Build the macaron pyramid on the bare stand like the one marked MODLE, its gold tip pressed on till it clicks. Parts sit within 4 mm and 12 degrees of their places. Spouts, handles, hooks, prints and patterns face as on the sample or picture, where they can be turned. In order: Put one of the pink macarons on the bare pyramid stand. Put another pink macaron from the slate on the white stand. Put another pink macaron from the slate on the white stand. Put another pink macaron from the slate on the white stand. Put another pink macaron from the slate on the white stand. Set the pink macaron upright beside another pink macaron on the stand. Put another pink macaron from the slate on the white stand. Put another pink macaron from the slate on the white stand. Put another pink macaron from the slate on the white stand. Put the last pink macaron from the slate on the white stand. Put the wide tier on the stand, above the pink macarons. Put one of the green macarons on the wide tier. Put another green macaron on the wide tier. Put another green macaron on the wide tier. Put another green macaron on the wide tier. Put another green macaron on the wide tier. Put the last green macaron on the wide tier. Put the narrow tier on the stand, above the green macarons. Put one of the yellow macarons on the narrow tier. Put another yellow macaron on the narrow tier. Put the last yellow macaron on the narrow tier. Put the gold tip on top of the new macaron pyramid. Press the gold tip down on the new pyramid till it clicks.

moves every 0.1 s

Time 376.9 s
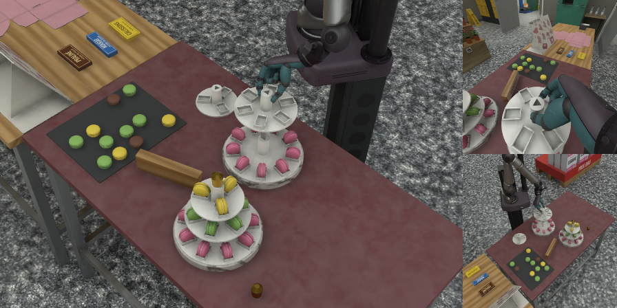C549 R521800557468583455418499557015t515526624i515566625m507545562r490543556l478541551e562692623

hold
hold
R500509501
R500520501
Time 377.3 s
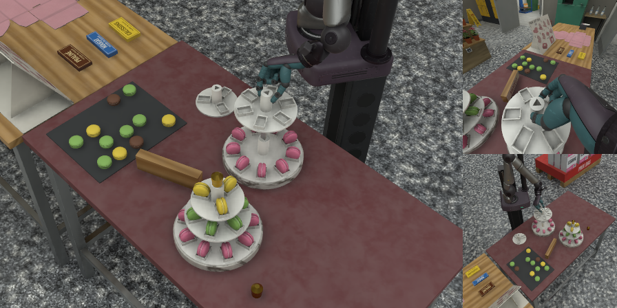C549 R521802557468583455418499557015t515526624i515566625m507545562r490543556l478541551e562692622

R500530501e503507466
R500535501
R501537501
R501539502
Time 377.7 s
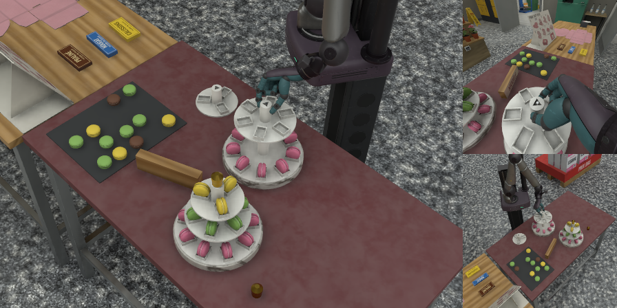C549 R521813557468583455418499557015t515526624i515566625m507545562r490543556l478541551e563694610

R501540502500499499500
R500539501
R500536501
R500531501
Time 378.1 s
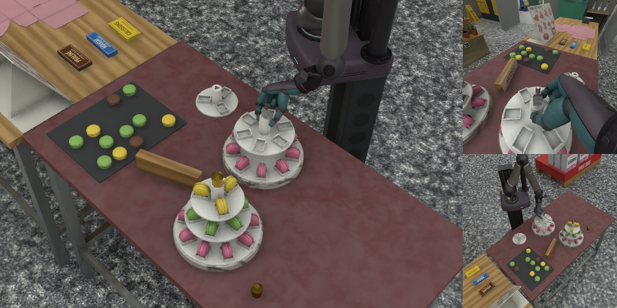C549 R521825557469584455417500556015t515526624i515566625m507545562r490543556l478541551e564700596

R500520501
hold
R500503502
hold
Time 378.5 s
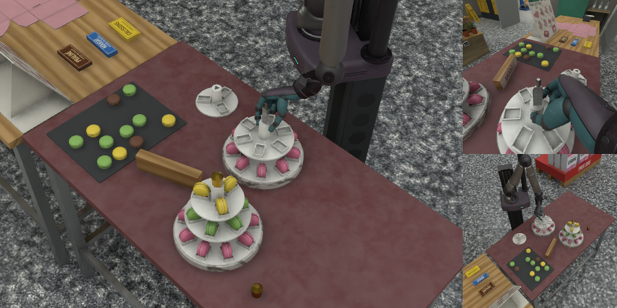C549 R521829557469584455417500556015t515526624i515566625m507545562r490543556l478541551e564703590

hold
hold
R500499501t502520494i503480494
Rt501507499i501493499
R500498501t500499500i500501500
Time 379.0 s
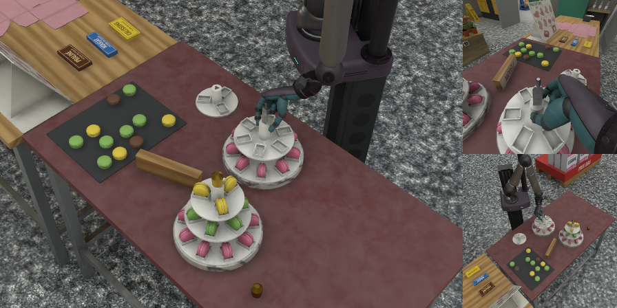C549 R521829557469584455417500556016t515526624i515567626m507545562r490543556l478541551e564704590

R500497501t500497500i500503500
Rt500495500i500504500
R501495501t501489499i501512499m500499505r500498504l500500503
R500489501t500491500i500509500m500499506r500499504l500499503
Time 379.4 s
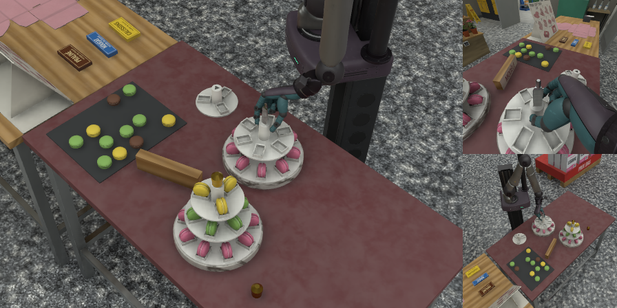C549 R521829557469584455417500556025t515519624i515573626m507545563r490542557l478541552e564703591

R499478501t500495500m500500507r500498507l501498506
R496463501499500499500m499500506r500499504
R492449501499501498500t500501500m499500505r500500503l500500503
R481441500498501497500r500500502l500500502
